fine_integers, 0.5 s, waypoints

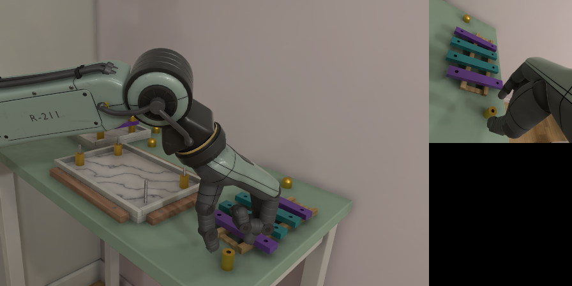R 523 -365 917, 0 0 -100, 92 -39 0, 24, tips 19 26 149, 20 87 150, 8 52 90, -14 48 80. Camera 153 -648 1228, 70 63 -33, 69 -72 9
52287,-36534,91715,26164,17341,-36,2439,1919,2607,14871,1982,8664,15011,761,5248,8956,-1358,4822,7963

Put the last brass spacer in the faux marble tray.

52085,-36471,89124,26167,17329,-45,800,1930,3894,14871,2095,7410,15019,748,5271,8992,-1356,4822,7974
